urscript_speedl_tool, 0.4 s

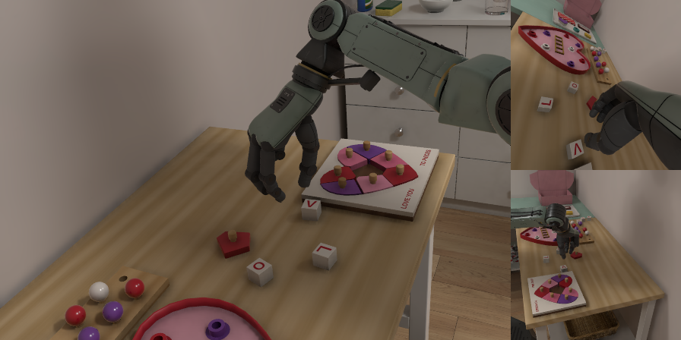R -4 478 755, 1 100 0, -90 1 -43, 33, tips 19 30 149, 31 82 150, 8 82 149, -13 48 80. Base. Camera 561, -6 51 86, 99 13 0

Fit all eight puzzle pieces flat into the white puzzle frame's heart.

speedl(in_tool([-0.010, 0.234, 0.026, 0.00, 0.00, -0.10]), a=5)
rq_move(183)
set_thumb([0.000, 0.000, 0.000])
set_index([0.000, 0.000, 0.000])
set_middle([0.000, 0.000, 0.000])
set_ring([0.000, 0.000, 0.000])
set_base([0.000, 0.000, 0.000])
